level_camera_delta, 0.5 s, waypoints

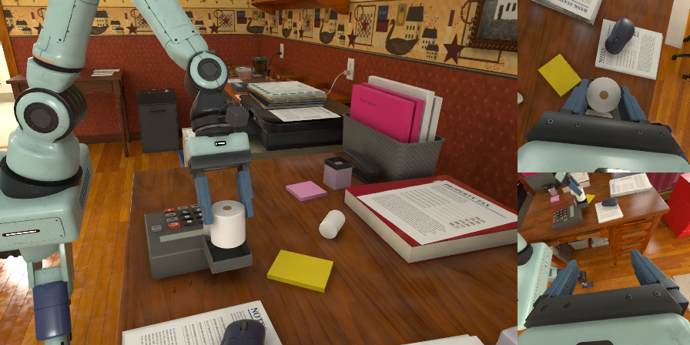R -557 166 260, 79 57 21, 25 1 -97, 94. L -47 286 505, 17 86 -47, -94 0 -34, 55. Camera 411, 0 39 92, 100 0 0

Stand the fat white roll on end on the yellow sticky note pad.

R500500500 L574477508500484500490
